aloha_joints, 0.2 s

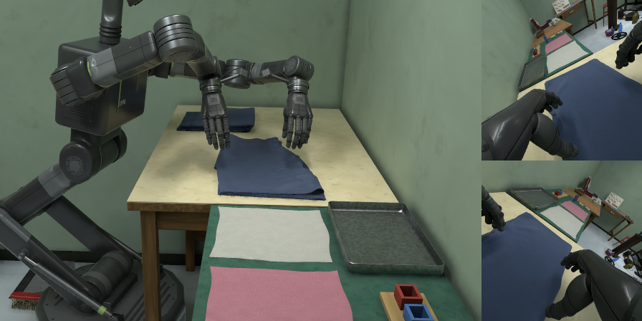R joints 124 4 -111 110 -86 100 -10, 424 -32 86, 14 5 -99, 36 -93 0, 84, tips 15 -3 124, 21 96 125, 4 96 125, -12 96 122, -27 96 107. L joints 89 22 -67 65 98 -74 -27, 600 40 85, -15 -6 -99, -36 93 0, 83, tips 15 3 125, 21 -95 125, 4 -96 125, -13 -96 122, -28 -96 107. Torso joints 189. Base. Camera 856 -1476 559, -24 91 -34, 96 26 2
[1.553, 0.376, -1.177, 1.129, 1.715, -1.289, -0.477, 0.87, 0.015, 0.003, 0.125, 0.021, -0.095, 0.125, 0.004, -0.096, 0.125, -0.013, -0.096, 0.122, -0.028, -0.096, 0.107, 2.173, 0.078, -1.934, 1.912, -1.506, 1.744, -0.174, 0.87, 0.015, -0.003, 0.124, 0.021, 0.096, 0.125, 0.004, 0.096, 0.125, -0.012, 0.096, 0.122, -0.027, 0.096, 0.107, 0.189, 0.000, 0.000, 0.000]

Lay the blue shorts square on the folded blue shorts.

[1.554, 0.376, -1.178, 1.135, 1.713, -1.289, -0.472, 0.87, 0.015, 0.003, 0.124, 0.021, -0.096, 0.125, 0.004, -0.097, 0.125, -0.013, -0.096, 0.122, -0.027, -0.096, 0.106, 2.174, 0.081, -1.933, 1.917, -1.505, 1.744, -0.171, 0.87, 0.015, -0.002, 0.124, 0.021, 0.096, 0.125, 0.004, 0.096, 0.126, -0.012, 0.097, 0.122, -0.028, 0.098, 0.106, 0.189, 0.015, 0.039, -0.102]
